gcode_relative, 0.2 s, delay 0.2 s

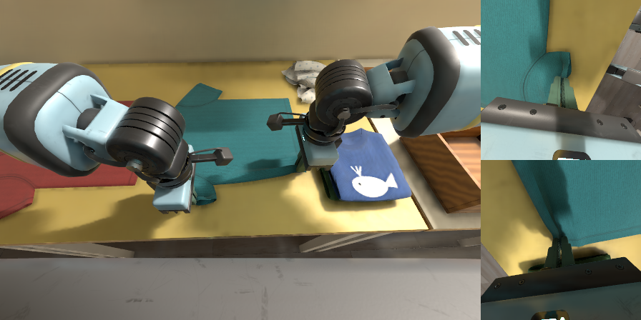R 446 -148 15, 0 0 -100, 100 3 0, 5. L 362 108 18, 0 -1 -100, -100 -3 0, 4. Base. Head 0 58. Camera 223 0 397, 53 0 -85, 0 -100 0

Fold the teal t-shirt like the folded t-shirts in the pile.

T1 G91 G1 X0.9 Y0.0 Z3.9 A0.0 B0.5 C0.0 S6.0
T2 G91 G1 X2.6 Y-0.1 Z9.8 A0.0 B0.4 C0.0 S5.5
